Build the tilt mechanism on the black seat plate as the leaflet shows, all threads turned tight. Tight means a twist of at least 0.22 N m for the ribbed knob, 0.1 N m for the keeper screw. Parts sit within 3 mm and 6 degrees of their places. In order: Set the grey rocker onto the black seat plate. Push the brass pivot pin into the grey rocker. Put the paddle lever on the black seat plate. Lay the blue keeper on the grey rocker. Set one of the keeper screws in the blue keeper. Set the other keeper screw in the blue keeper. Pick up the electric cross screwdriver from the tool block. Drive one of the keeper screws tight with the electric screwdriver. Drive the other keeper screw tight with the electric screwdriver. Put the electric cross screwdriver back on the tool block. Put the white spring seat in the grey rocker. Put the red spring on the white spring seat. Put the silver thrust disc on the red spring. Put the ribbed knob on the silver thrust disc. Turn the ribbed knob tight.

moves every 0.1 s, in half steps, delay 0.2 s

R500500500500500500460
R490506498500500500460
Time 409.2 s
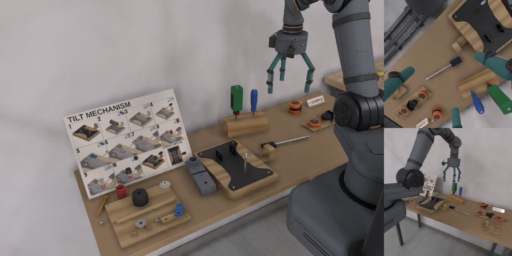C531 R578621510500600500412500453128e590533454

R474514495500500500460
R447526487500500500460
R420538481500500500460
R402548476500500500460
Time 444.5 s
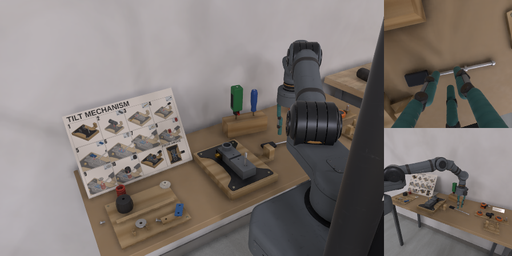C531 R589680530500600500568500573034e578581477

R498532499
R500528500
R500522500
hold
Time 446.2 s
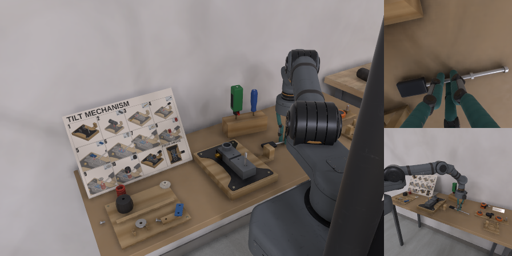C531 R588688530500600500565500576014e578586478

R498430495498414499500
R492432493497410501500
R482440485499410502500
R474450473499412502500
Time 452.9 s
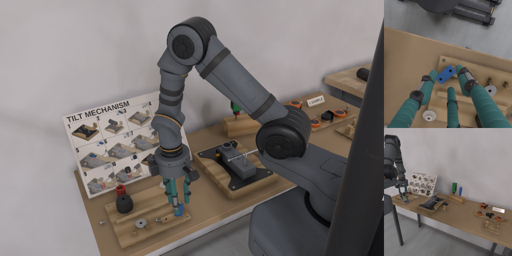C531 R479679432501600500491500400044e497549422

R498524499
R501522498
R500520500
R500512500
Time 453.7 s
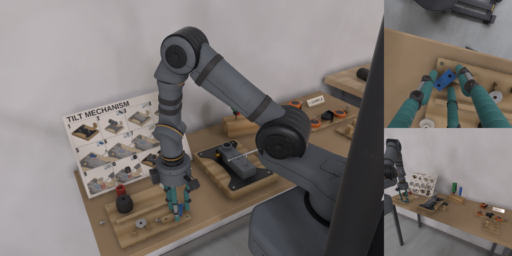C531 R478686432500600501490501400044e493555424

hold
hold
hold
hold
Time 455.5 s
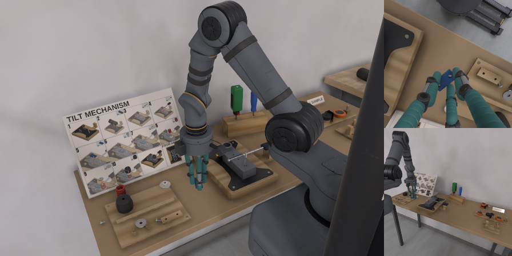C531 R498672450499600500513500401029e516543435

R581480579502476501500
R583480580502476501500
R581480579502476501500
R575486575500478500500
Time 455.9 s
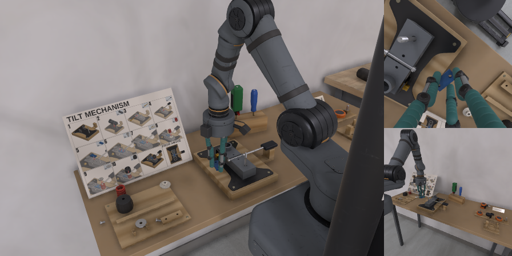C531 R515668468498600500531500405029e534542444

R551510551500484500500
R526534527
R507528509503496499500
hold
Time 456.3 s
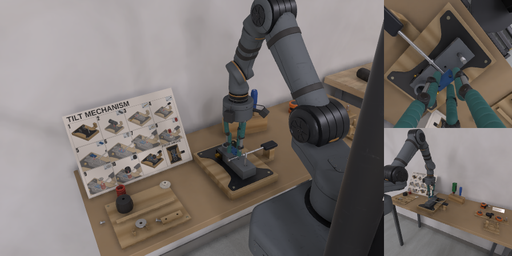C531 R531666482497600499545500411029e547543452

hold
R500500500
hold
R500508500500502500500
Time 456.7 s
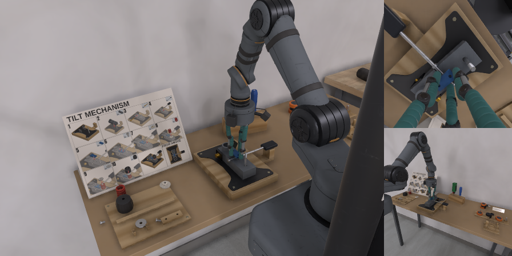C531 R532669483498600500547501412029e546545454

R503512499503502499500
R503514499
R500512500
R500508500
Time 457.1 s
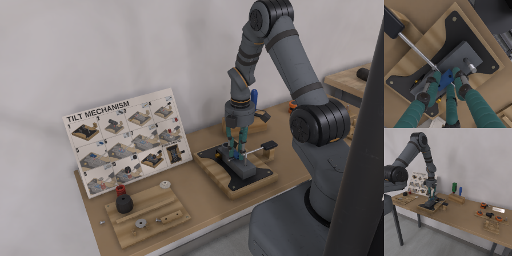C531 R532671483498600500546501411029e546546455

hold
hold
R500500500500500500510
R500500500500500500507
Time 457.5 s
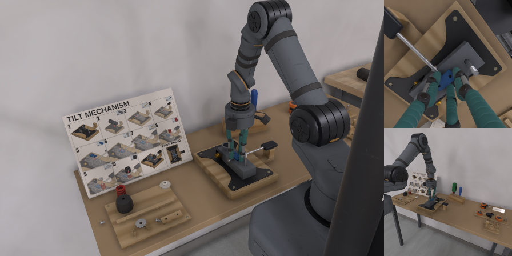C531 R532673483498600501546501411029e545547456

hold
hold
hold
hold
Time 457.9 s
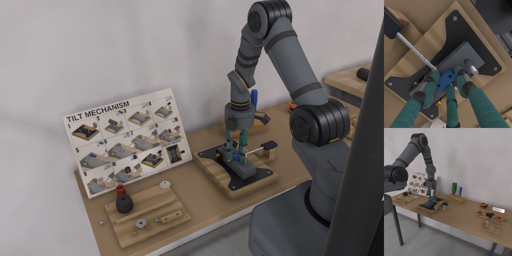C531 R532673483498600501546501411039e545547456

hold
hold
hold
R486472493500496500500
R466450483500490500492
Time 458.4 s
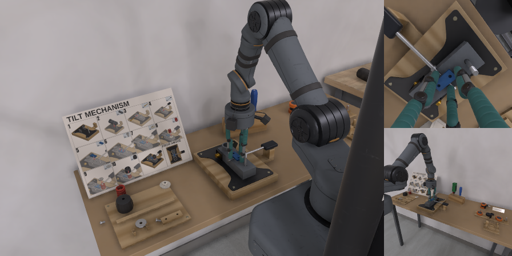C531 R532673483498600501546501411036e545547456

R432460466500484500500
R399486450498482499500
R382500443499482497500
R382502443501482498500
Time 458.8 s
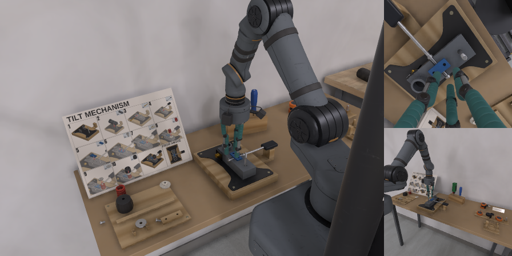C531 R525665480498600501552502414028e542543450

R387500443500482500500
R387500443499482502500
R384500444499482502500
R384500444500482500500
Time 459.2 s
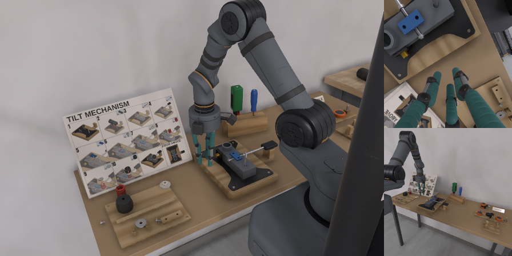C531 R500665468499600501563501422028e525544441

R384500444500482500500
R384500444499482502500
R384500444499482502500
R386502445502482501500
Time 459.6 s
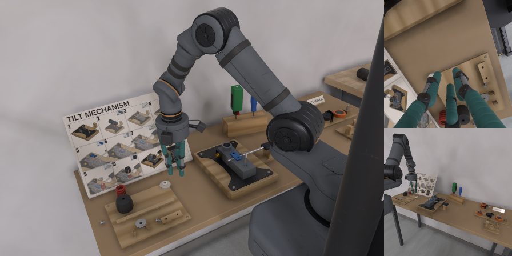C531 R475665456500600500573500431028e508548433

R386508445502482501500
R386516445499482502500
R387526447499482502500
R389534448501482503500
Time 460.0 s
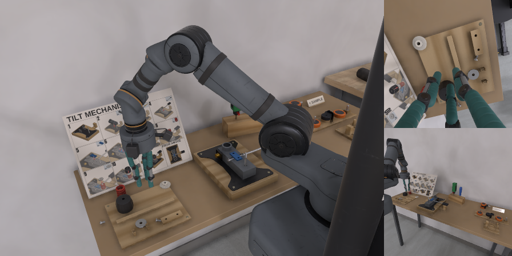C531 R450666443500600500581500442028e492556423

R389538448501482503500
R395540450501482503500
R420544464501486503500
R452544480501492503500
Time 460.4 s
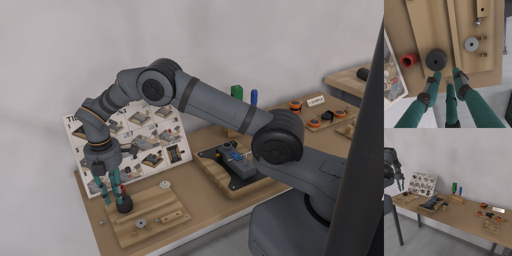C531 R426673432500600500588500453028e476572415

R480528497
hold
R497500503
hold
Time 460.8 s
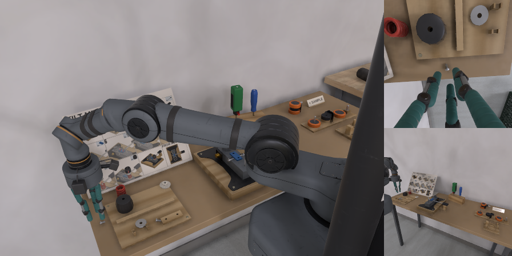C531 R415681426501600500592499460028e468589409

hold
hold
hold
R500510500
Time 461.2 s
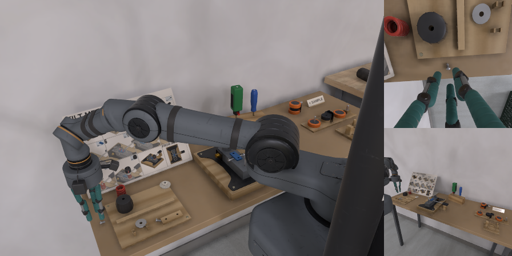C531 R414681426500600500591501460028e468589409

R501524498
R499532497
R499532497
R501528498
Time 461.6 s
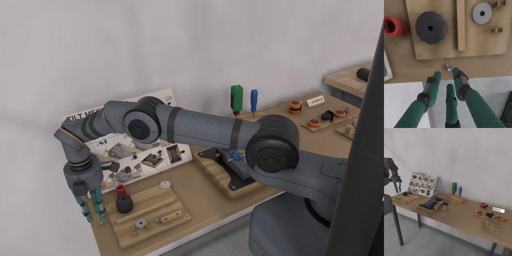C531 R415683426500600500591500459028e468590409

R500524500
R497514501
hold
hold
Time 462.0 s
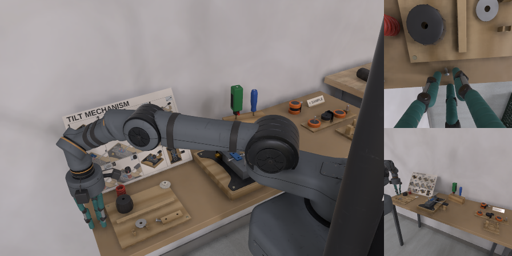C531 R415690426500600500591500460028e468595408

R500500500500500500480
hold
hold
hold
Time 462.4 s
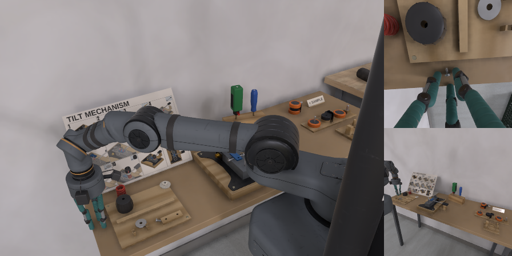C531 R414690426500600500591501459027e468596408

hold
hold
hold
hold
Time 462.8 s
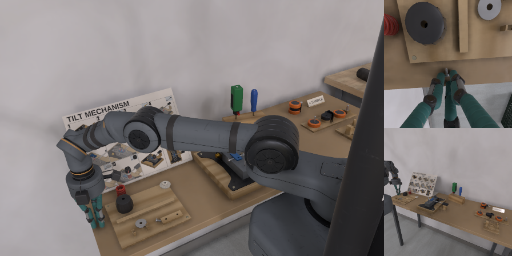C531 R414690426500600500591500460013e468596408

R502468501501510498500
R509436505507522494500
R537426520516544487500
R568434534522564481500
R589438546529572481500
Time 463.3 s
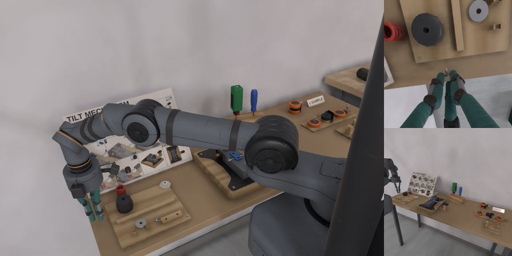C531 R416682427502600503586500449013e468591408

R596440551532572482500
R597444553535572485500
R598450552538572489500
R599462554542570490500
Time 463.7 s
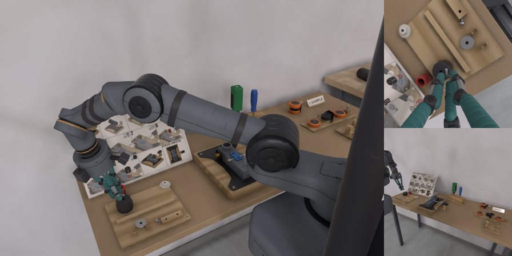C531 R434668437519596518549507413013e471575407

R602472557546570492500
R606484559551568495500
R606492559553564501500
R608496560554560503500
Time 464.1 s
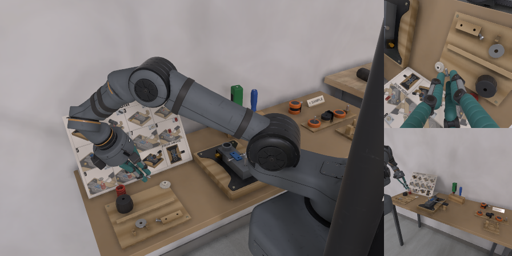C531 R455661448537587532502534406013e475566408

R609498558556558504500
R608498560560556505500
R606498559563554509500
R604500558566548512500
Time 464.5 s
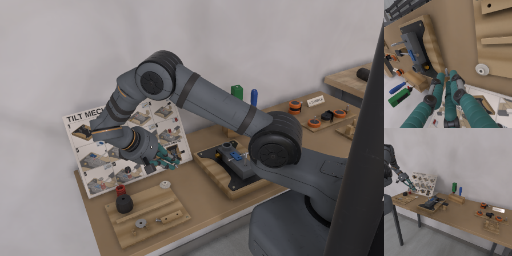C531 R478660461552573545464567435013e478564412

R606502559568544513500
R604508558569542515500
R602516557570538518500e498552544
R603520556572532518500e501564548
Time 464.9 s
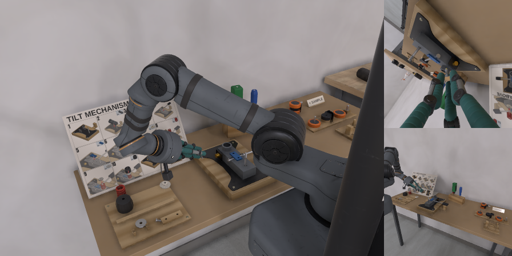C531 R500660473564553555442581489013e480568419

R600522552572528518500
R585524547564520517500
R567528538550514514500
R535518520529506509500
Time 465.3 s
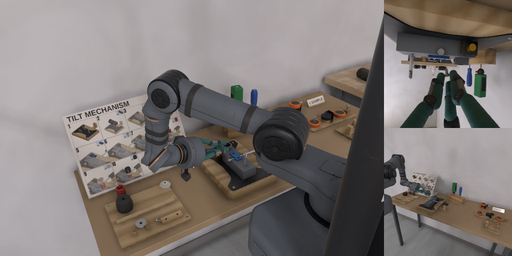C531 R521665485572532561436564542013e481582430

R513508505
hold
R501500498
hold
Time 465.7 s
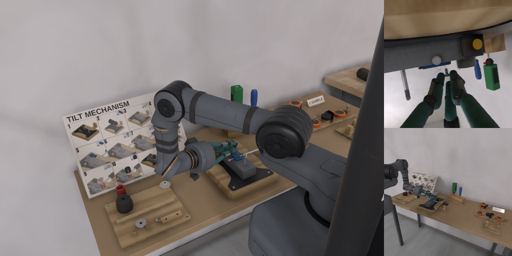C531 R528668488573525564435552555013e483591435

R500504500498502499500
R499508497
R499510497498500499500
R498510499
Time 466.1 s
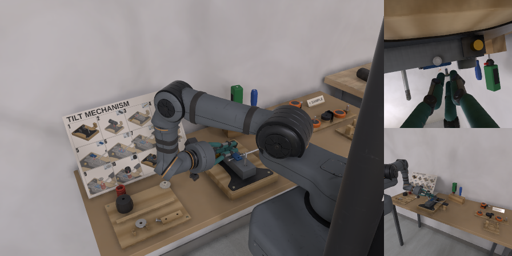C531 R528668488574525563435552555013e483591435

R500508500497500501500
R500508500
hold
hold
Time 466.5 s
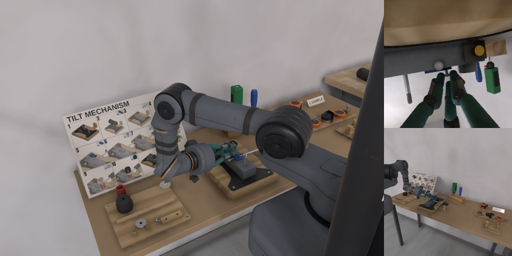C531 R528670488574526562435553555013e483593435

hold
R500500500500500500510
R500500500500500500507
hold
hold
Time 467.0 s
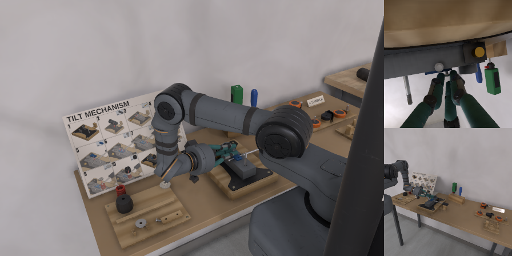C531 R528671488574526562435553555014e483593435

hold
hold
R484490486494498500500
R465482468485496499500
R446490450463488497500
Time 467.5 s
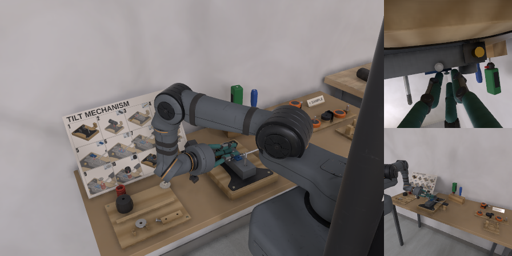C531 R528671488574526562435553555021e483593435

R439504441443482494508
R433512439434476494500
R433516439433472496500
R435516439434468499500
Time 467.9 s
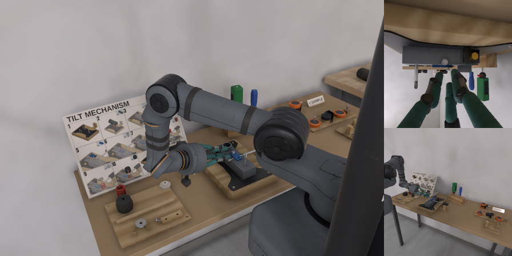C531 R518669478569540560433566534021e480582427

R432516436436464500500
R432514436438460500500
R432514436441456504500
R431514438442454506500
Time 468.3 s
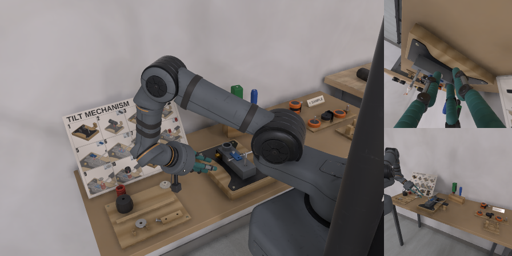C531 R503672465556565551432572483029e480568419

R431514438446452508500
R431514438449448511500
R430514436452446514500
R432512436456444516500
